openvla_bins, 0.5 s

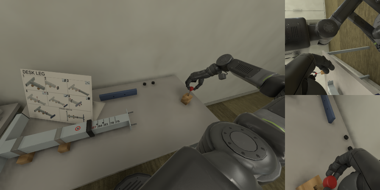R 331 -47 686, -2 71 70, -93 -27 25, 18, tips 15 29 124, 24 62 125, 6 63 125, -10 40 59, -21 40 53. L -445 391 161, 14 -4 99, -98 -18 13, 81, tips 15 2 124, 23 -94 125, 6 -95 125, -10 -41 66, -22 -40 59. Base. Head -37 42. Camera 578, 3 -71 -70

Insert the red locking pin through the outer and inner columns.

69 113 88 130 120 92 9 128 128 128 128 128 128 128 128 128 127 129 126 128 129 126 128 128 128 128 128 128 217 128 128 128 128 128 128 128 128 128 128 128 128 128 128 128 128 128 128 128 128
